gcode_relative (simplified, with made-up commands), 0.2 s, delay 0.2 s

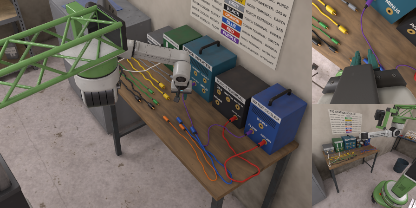R 822 125 943, 26 24 -93, 70 -71 1, 24. Base. Camera -56 -800 2085, 45 58 -68, 78 -63 -2

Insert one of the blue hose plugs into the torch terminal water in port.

G91 G1 X-11.8 Y-10.3 Z-22.2 A0.0 B0.4 C8.8 S24.1
